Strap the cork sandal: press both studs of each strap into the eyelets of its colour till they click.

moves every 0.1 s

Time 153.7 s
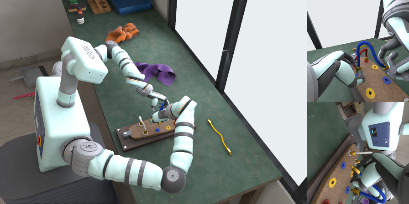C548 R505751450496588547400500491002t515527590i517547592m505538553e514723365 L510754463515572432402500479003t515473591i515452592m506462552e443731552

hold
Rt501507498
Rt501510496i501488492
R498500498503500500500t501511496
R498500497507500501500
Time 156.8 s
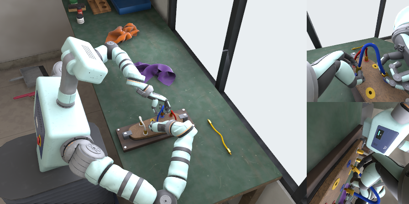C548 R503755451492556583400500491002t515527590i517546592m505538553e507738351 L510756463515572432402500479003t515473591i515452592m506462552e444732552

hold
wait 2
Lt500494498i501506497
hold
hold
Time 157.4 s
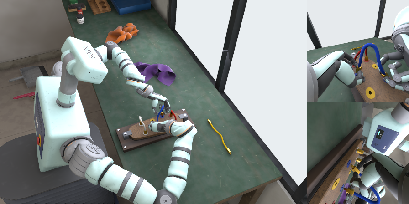C548 R503755451492556583400500491002t515527590i517546592m505538553e507738351 L510756463515572432402500479003t514473591i515452592m506462552e444732552

R498501500t502511496i502488492 L499501501
R498504500 L499504501
R499504501 L499504501
R499503500 L499503500
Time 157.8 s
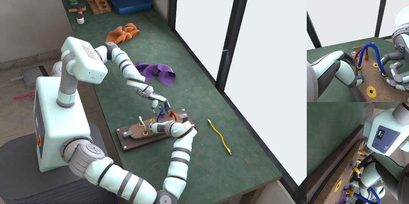C548 R503757451492556583400500491002t516527590i515546592m505538553e506739351 L510758463515572432402500479003t514473591i515452592m506462552e443733552

R499501497502500500500 L498502501
R499498493505500500500 L498501502
R499497492507500500500 L499501502499500500500t500493497i501506497
R499498492507500501500 Lt500492496i501507496
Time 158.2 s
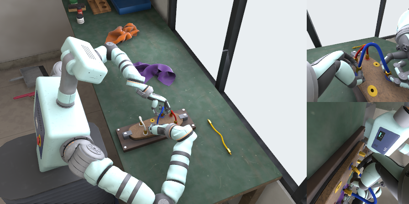C548 R503756449493550586400501491002t515527591i515546592m505538553e504740348 L510758464515571431402500479003t515473591i515452592m506462552e442734553

R499499493507500501500 L499501502499500500500t500490495i502508495
R500500494506500501500 L499501502499500500500t500489495i502509495
R500500495 Lt500488494i502510494
Li501511494
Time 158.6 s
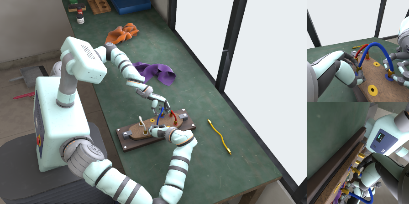C548 R503756448492543590400501491002t514527591i515547592m505538553e502743346 L510758464515570430402500479003t516473591i517452591m506462552e442734553

hold
hold
L499500501
hold
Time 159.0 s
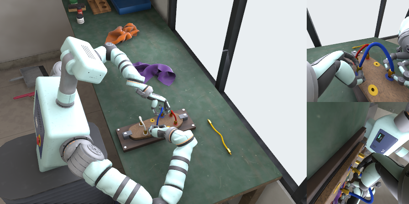C548 R503756448492543590400501491002t514527591i515547592m505538553e502743346 L510758464515570430402500479003t516473591i518453591m506462552e442734553

hold
R499499498
R499498498
R499496499
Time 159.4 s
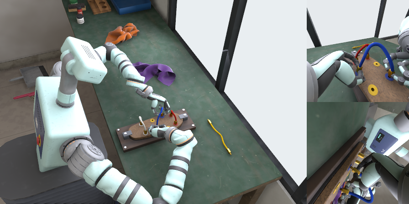C548 R503755448492543590400500491002t514527591i515546592m505538553e502743346 L510758464515570430402500479003t515473591i518453591m506462552e442734553

R499494499
R499494501 Lt500487493
R498495502501500500500
hold
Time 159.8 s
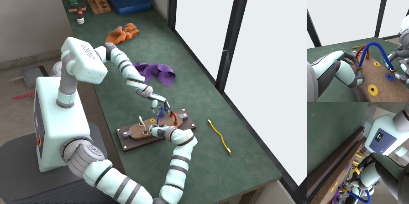C548 R503754448492543590400500491002t516527591i515546592m505538553e502742346 L510758464515570430402500479003t515473591i518453591m506462552e442734553

hold
hold
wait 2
R500499503
R501500506
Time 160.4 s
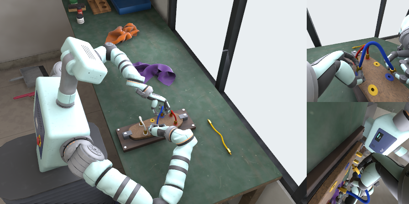C548 R503754448492542590400500491002t516527591i515546592m505538553e503742346 L510758464515570430402500479003t515473591i518453591m506462552e442734553

R502500507
R502500507
R500500504
Lt501488494
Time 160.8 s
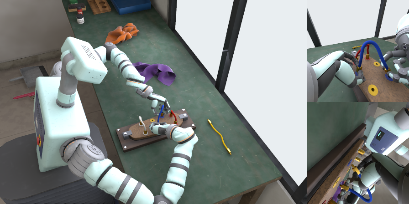C548 R504754451492542590400500491002t516527591i515546592m505538553e504743349 L510758464515570430402500479003t515473591i518452591m506462552e442734553

hold
hold
hold
R499501501
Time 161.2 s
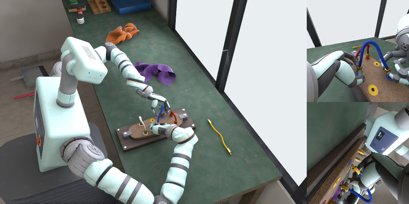C548 R504754451492542590400500491002t516527591i515546592m505538553e504743348 L510758464515570430402500479003t516473591i518453591m506462552e442734553

R498504502
R498504502
R498503500
R499501497502500500500
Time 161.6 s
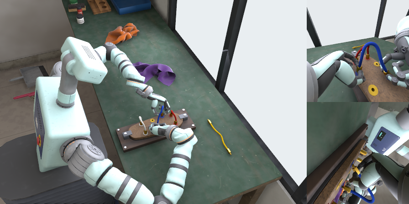C548 R503756451492542590400500491002t516527591i515546592m505538553e503744348 L510758464515570430402500479003t516473591i518453591m506462552e442734553

R499499494505500500500t501512495
R499498493507500501500
R499498493507500501500
R499499493507500501500 Lt501487493
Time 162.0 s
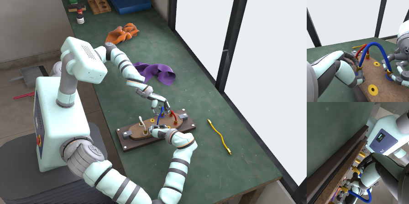C548 R503756449492534594400500491002t515527591i515546592m505538553e501746345 L510758464515570430402500479003t516473591i518453591m506462552e442734553

R499500494506500500500
R499500495504500500500
hold
R500500498
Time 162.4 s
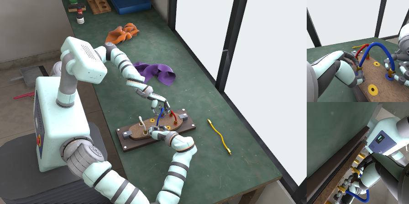C548 R503755448492527596400501491002t514527591i515546592m505538553e499748344 L510758464515570430402500479003t516473591i518452592m506462552e442734553

hold
hold
R500499498
R500498498
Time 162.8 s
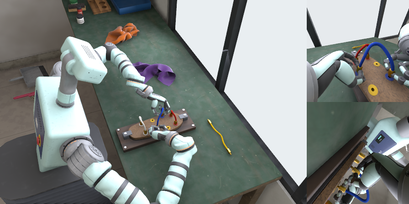C548 R503755448492527596400501491002t514527591i515546592m505538553e499748344 L510758464515570430402500479003t516473591i518452592m506462552e442734553

R499496499
R499494500
R499494500
R499495501
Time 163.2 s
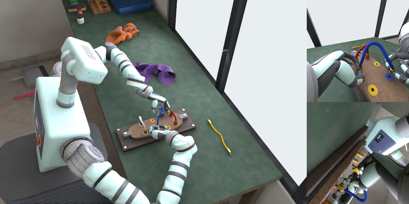C548 R503754448492528596400500491002t516527591i516546592m505538553e499747344 L510758464515570430402500479003t516473591i518453591m506462552e442734553

hold
hold
hold
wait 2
R499499504
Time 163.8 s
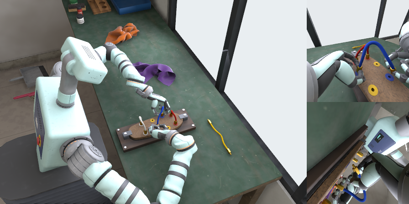C548 R503753448492528596400500491002t516527591i516546592m505538553e500747344 L510758464515570430402500479003t516473591i518452591m506462552e442734553

R499500506 Lt502487493
R500500507
R500499506
R499499504
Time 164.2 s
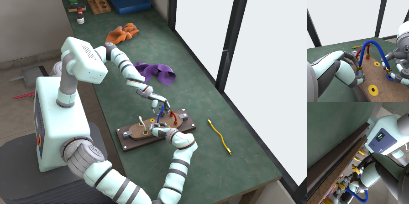C548 R504754450492527596400500491002t516527591i516546592m505538553e501748346 L510758464515570430402500479003t517473591i518453591m506462552e442734553

hold
hold
Rt500512494i502488493
hold
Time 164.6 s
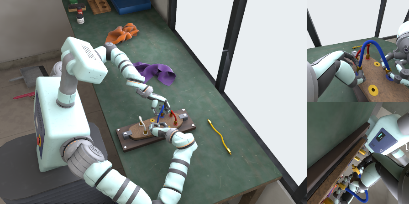C548 R503754451492528596400500491002t515527591i516546592m505538553e501748347 L510758464515570430402500479003t517473591i518452591m506462552e442734553

hold
hold
hold
hold
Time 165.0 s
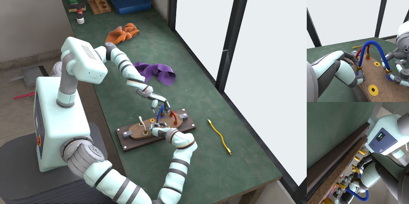C548 R503754451492528596400500491001t515528590i517547592m505538553e501748347 L510758464515570430402500479003t517473591i518452591m506462552e442734553

hold
hold
R498501500
R498504500
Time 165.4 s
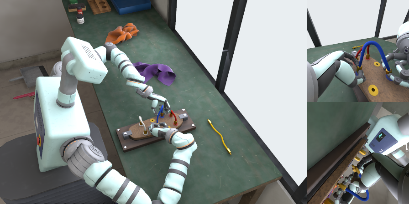C548 R503754451492528596400500491001t515528590i517547592m505538553e501748347 L510758464515570430402500479003t517473591i518452591m506462552e442734553

R498504501
R499503500
R499501497502500500500
R499499494505500501500t503511495i501487491
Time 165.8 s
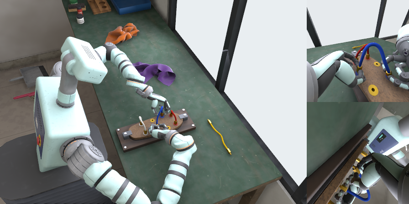C548 R503756450492526596400500491001t514528590i517547593m505538553e500749346 L510758464515570430402500479003t517473591i518452591m506462552e442734553

R499499493507500501500
R499499494508500500500
R500500494508500500500
R500500494506500501500
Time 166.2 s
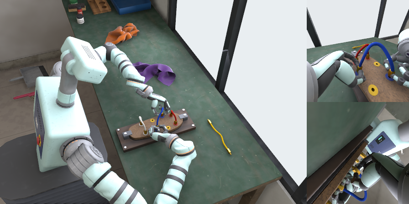C548 R503755448491514599400501491001t514528590i516547593m505538553e497753344 L510758464515570430402500479003t517473591i518452591m506462552e442734553

R499500496503500501500
hold
hold
R500500497500500500500
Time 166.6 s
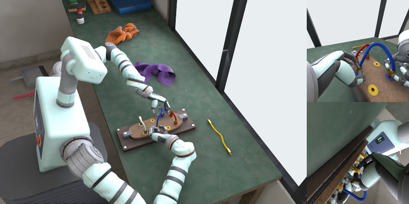C548 R503755448491513599400500491002t514528590i516547593m505538553e496754344 L510758464515570430402500479003t517473591i518453591m506462552e442734553

hold
hold
hold
R499500498500500500500
R499498499
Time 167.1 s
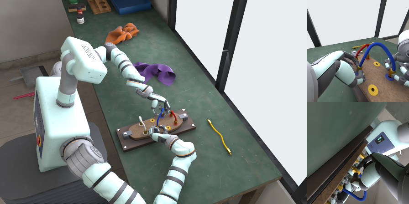C548 R503755448491512599400500491002t514528590i516547593m505538553e496754344 L510758464515570430402500479003t517473591i518453591m506462552e442734553

R499496499
R499494500
R499493500
R499495501
